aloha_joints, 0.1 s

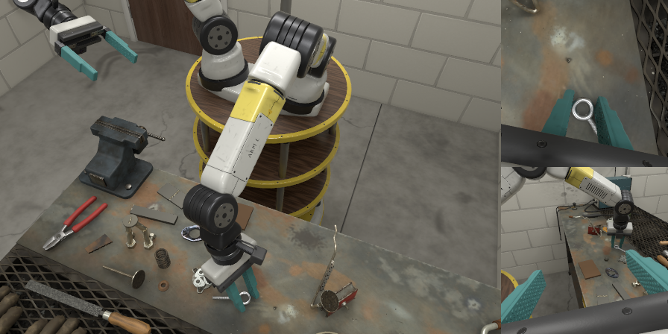R joints 47 11 10 110 53 93 40, 478 -213 1199, 21 92 -32, 97 -16 18, 110. L joints 0 50 1 72 -35 55 87, 758 247 915, 12 31 -94, 93 -37 0, 30. Camera 1056 382 1722, -60 -26 -76, -40 92 0
[0.007, 0.879, 0.013, 1.249, -0.604, 0.965, 1.519, 0.28, 0.822, 0.187, 0.181, 1.920, 0.929, 1.617, 0.691, 1.00]

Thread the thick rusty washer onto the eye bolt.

[0.040, 0.834, 0.042, 1.275, -0.566, 0.940, 1.494, 0.00, 0.786, 0.189, 0.193, 1.926, 0.932, 1.547, 0.726, 0.64]
